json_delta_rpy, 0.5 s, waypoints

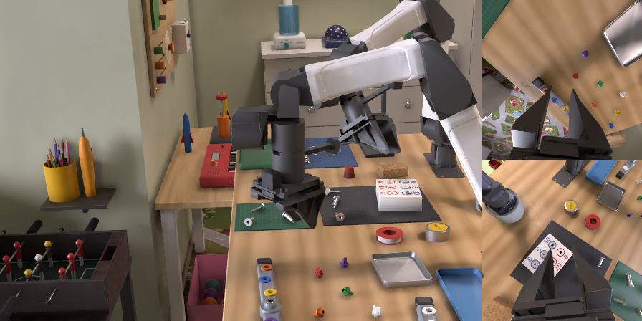R 233 -21 138, -33 53 -78, 68 71 20, 36. L 425 270 104, 3 -2 -100, -70 72 -4, 36. Camera 428 1352 580, 9 -94 -32, -100 -8 -5

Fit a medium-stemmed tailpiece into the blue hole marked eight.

{"right": {"position": {"x": 16.7, "y": 31.4, "z": 23.2}, "rotation": {"roll": -6.9, "pitch": 2.8, "yaw": -0.1}}, "left": {"position": {"x": -0.2, "y": -0.3, "z": -0.1}, "rotation": {"roll": 0.0, "pitch": 0.1, "yaw": 0.0}}}
